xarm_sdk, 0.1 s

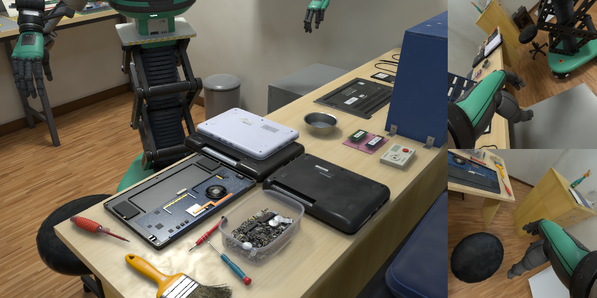R 439 -414 185, 1 0 -100, 97 -25 1, 96, tips 15 -12 123, 21 106 124, 4 106 125, -13 107 122, -28 104 102. L 84 658 139, 2 0 -100, -50 86 -1, 59, tips 15 -10 124, 24 -84 125, 6 -84 125, -10 -40 67, -22 -39 60. Base. Camera 1578 -323 584, -80 30 -51, 36 93 -2
right.set_servo_cartesian([438.7, -413.6, 184.8, 179.3, -0.3, 75.6])
right.set_gripper_position(850)
right.move_thumb(14.9, -12.0, 123.1)
right.move_index(21.1, 105.6, 124.2)
right.move_middle(3.9, 106.3, 125.3)
right.move_ring(-12.6, 106.7, 121.6)
right.move_little(-28.2, 104.4, 102.2)
left.set_servo_cartesian([83.6, 657.5, 138.7, -179.5, 1.1, -149.8])
left.set_gripper_position(522)
left.move_thumb(15.0, -9.9, 124.3)
left.move_index(23.6, -83.6, 125.4)
left.move_middle(5.9, -84.0, 125.3)
left.move_ring(-9.9, -40.0, 66.6)
left.move_little(-21.5, -39.0, 59.8)
base.move(0.0, 0.0, 0.0)

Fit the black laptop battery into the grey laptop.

right.set_servo_cartesian([439.4, -413.7, 184.6, 179.4, -0.2, 75.6])
left.set_servo_cartesian([84.2, 657.5, 138.6, -179.5, 1.0, -149.9])
left.set_gripper_position(523)
left.move_thumb(15.2, -10.1, 124.5)
left.move_index(23.8, -84.2, 125.6)
left.move_middle(5.9, -84.2, 125.3)
left.move_ring(-10.0, -40.1, 66.7)
left.move_little(-20.4, -39.0, 59.4)
base.move(34.0, 28.7, -1.6)
